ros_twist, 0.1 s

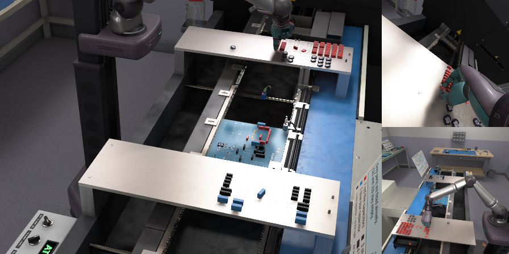R 625 103 264, 0 3 -100, 1 100 3, 4, tips 15 33 124, 16 60 126, 6 44 74, -10 40 66, -22 39 60. Base. Camera 823 -1840 1196, -22 79 -57, 96 27 1

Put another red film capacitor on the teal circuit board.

twist: {linear: {x: 0.006, y: -0.008, z: -0.002}, angular: {x: 0.00, y: 0.00, z: 0.00}}
gripper: {position: 0.001}
thumb: {thumb_x: 0.001, thumb_y: 0.045, thumb_z: -0.002}
index: {index_x: 0.015, index_y: -0.111, index_z: -0.009}
middle: {middle_x: 0.000, middle_y: 0.000, middle_z: 0.000}
ring: {ring_x: 0.000, ring_y: 0.000, ring_z: 0.000}
little: {little_x: 0.000, little_y: 0.000, little_z: 0.000}
cmd_vel: {linear: {x: 0.000, y: 0.000}, angular: {z: 0.00}}
